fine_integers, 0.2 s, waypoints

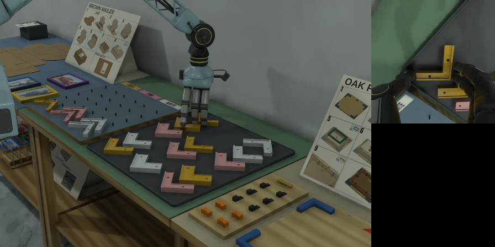R 782 270 28, -2 -2 -100, -53 -85 2, 89, tips 0 -58 176, 30 55 178, 0 55 178, -30 124 157. Base. Camera 117 -1204 693, 36 85 -40, 92 -39 1
78212,26974,2755,29987,-8582,-193,8944,0,-5755,17567,3034,5522,17831,0,5518,17780,-3034,12448,15682,0,0,0

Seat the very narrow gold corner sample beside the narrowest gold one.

78231,27006,2522,29961,-8560,-214,8363,0,-5342,17565,3034,5222,17831,0,5118,17780,-3034,12403,15731,5,1,-2
